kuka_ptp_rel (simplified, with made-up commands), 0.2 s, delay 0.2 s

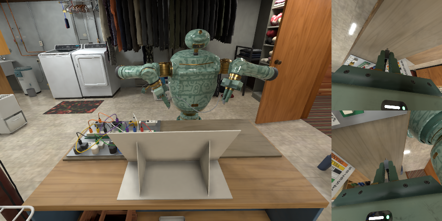R joints 113 70 -90 113 143 -93 -17, 467 -258 179, 2 45 -89, -100 6 0, 12. L joints 97 44 -70 124 115 -95 42, 467 88 180, 22 -40 -89, 91 41 4, 12. Torso joints 227. Base. Camera 1289 -354 537, -90 9 -43, 12 99 -3

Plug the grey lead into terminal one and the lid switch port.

R: PTP_REL {A1 -0.18, A2 -0.03, A3 0.06, A4 -0.62, A5 0.65, A6 -0.04, A7 -0.67}
R: GRIP(0.0)
L: PTP_REL {A1 -0.66, A2 0.26, A3 0.53, A4 0.09, A5 -0.37, A6 0.97, A7 -0.91}
L: GRIP(0.1)
